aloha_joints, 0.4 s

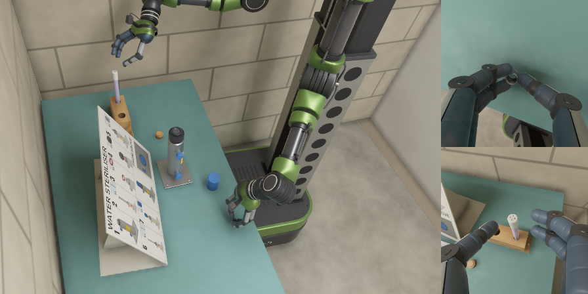R joints 5 4 91 60 -81 38, 613 -120 264, 70 33 -63, 42 -91 0, 40, tips 0 -29 145, 12 28 146, -12 28 146. L joints 54 -7 75 42 -82 44, 338 424 37, 24 11 -97, 42 -91 0, 5, tips 0 12 145, 12 -11 146, -12 -11 147. Torso joints 809. Camera 675 982 1174, -25 -58 -78, -96 25 12
[0.951, -0.117, 1.314, 0.728, -1.435, 0.767, 0.04, 0.000, 0.012, 0.145, 0.012, -0.011, 0.146, -0.012, -0.011, 0.147, 0.091, 0.063, 1.582, 1.045, -1.415, 0.659, 0.32, 0.000, -0.029, 0.145, 0.012, 0.028, 0.146, -0.012, 0.028, 0.146, 0.809]

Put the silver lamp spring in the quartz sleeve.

[0.778, -0.274, 1.680, 0.765, -1.412, 0.912, 0.00, 0.000, 0.006, 0.142, 0.012, -0.006, 0.145, -0.012, -0.006, 0.145, 0.090, 0.063, 1.582, 1.044, -1.415, 0.659, 0.32, 0.000, -0.029, 0.145, 0.012, 0.029, 0.146, -0.012, 0.028, 0.146, 0.809]
